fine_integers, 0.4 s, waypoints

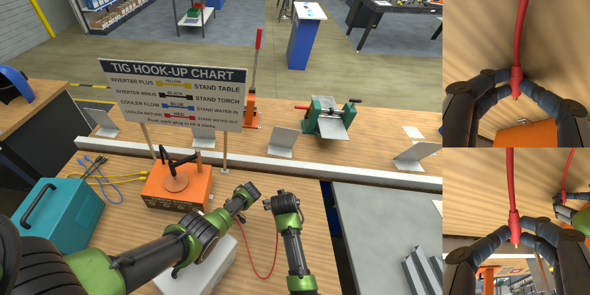R 561 -126 153, 34 33 -88, -51 85 12, 8, tips 0 -14 145, 12 12 146, -12 11 146. L 556 49 18, 27 13 -95, -69 72 -10, 7, tips 0 12 143, 12 -14 146, -12 -12 146. Base. Camera 112 12 978, 66 11 -74, 17 -99 0
56104,-12646,15325,-6749,26061,3314,845,0,-1428,14499,1151,1201,14555,-1151,1054,14586,55645,4942,1844,-10809,26239,218,737,0,1175,14293,1152,-1383,14580,-1151,-1162,14648,0,0,0

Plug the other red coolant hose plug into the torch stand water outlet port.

56101,-12645,15342,-6756,26065,3316,0,0,774,13403,1151,-785,13490,-1151,-837,13604,55659,4951,2637,-10781,26261,236,0,0,-1750,12549,1151,1188,13222,-1151,1545,13134,12,-21,-2
